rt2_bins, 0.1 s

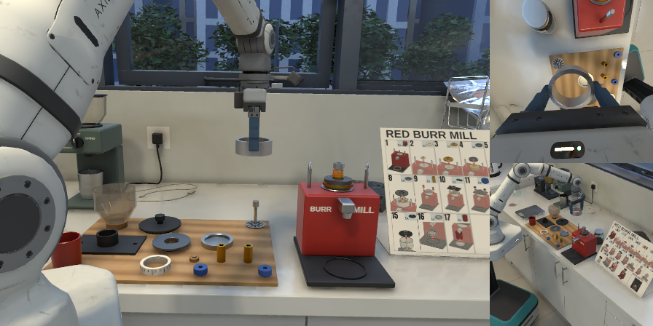R 491 423 1034, 1 1 -100, -41 -91 -1, 83. Base. Camera 154 -308 1158, 39 90 -21, 92 -39 2

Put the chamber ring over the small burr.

0 141 114 131 127 128 140 84 128 128 128
